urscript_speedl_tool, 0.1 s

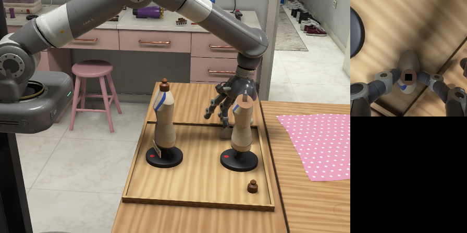R 194 682 1252, -16 98 -6, -50 -3 87, 30, tips 0 -28 176, 30 98 175, 0 26 178, -30 98 175. Camera 722, 1 46 89, 100 -1 0

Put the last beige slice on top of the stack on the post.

speedl(in_tool([0.025, 0.008, -0.097, -0.03, 0.00, 0.17]), a=5)
rq_move(230)
set_thumb([0.000, 0.011, -0.010])
set_index([0.000, 0.000, 0.000])
set_middle([0.000, 0.000, 0.000])
set_ring([0.000, 0.000, 0.000])
